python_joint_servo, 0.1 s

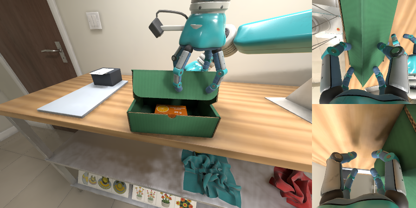R joints 74 20 -68 52 105 -59 -107, 574 12 54, 2 59 -81, -78 51 35, 49, tips 0 -31 123, 32 0 123, 0 31 123, -32 0 123. L joints 91 21 -74 92 82 -90 -40, 428 -17 147, 15 2 -99, 61 78 11, 81, tips 0 48 123, 46 0 123, 0 -47 123, -42 0 123. Torso joints 478. Base. Head 12 32. Camera 164 19 234, 83 18 -53, 21 -98 0
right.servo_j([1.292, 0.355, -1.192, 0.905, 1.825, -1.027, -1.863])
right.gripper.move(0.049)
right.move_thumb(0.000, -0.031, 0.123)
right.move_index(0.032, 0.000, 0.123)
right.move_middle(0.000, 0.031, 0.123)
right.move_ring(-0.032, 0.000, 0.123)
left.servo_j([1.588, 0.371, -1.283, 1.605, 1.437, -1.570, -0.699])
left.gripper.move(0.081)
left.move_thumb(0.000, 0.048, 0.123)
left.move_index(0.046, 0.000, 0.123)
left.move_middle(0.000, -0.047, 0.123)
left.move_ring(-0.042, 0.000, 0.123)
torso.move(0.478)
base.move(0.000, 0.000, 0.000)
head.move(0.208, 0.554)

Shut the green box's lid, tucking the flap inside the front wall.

right.servo_j([1.291, 0.358, -1.193, 0.909, 1.823, -1.025, -1.856])
right.move_index(0.034, 0.000, 0.123)
right.move_middle(0.000, 0.032, 0.123)
left.servo_j([1.598, 0.368, -1.311, 1.643, 1.377, -1.564, -0.653])
left.gripper.move(0.074)
left.move_thumb(0.000, 0.047, 0.123)
left.move_index(0.040, 0.000, 0.123)
left.move_middle(0.000, -0.042, 0.123)
left.move_ring(-0.038, 0.000, 0.122)
